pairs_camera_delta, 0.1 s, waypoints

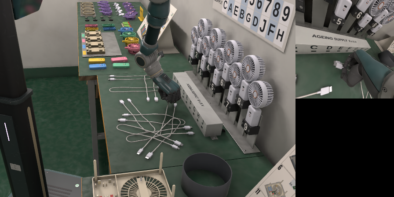R 93 17 1255, 0 83 56, 89 26 -38, 0, tips 18 38 107, 19 52 108, 6 43 70, -10 40 63, -21 40 56. Base. Camera 1470, 4 -86 -51

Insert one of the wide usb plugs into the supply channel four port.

position x=+0 y=-6 z=+9 rotation rx=-0.6 ry=+12.7 rz=+7.0 thumb thumb_x=+1 thumb_y=+4 thumb_z=-2 index index_x=+0 index_y=-4 index_z=-2 middle middle_x=+0 middle_y=+0 middle_z=+0 ring ring_x=+0 ring_y=+0 ring_z=+1 little little_x=+0 little_y=+0 little_z=+0 | base forward=+0 left=+0 turn_left=+0.0
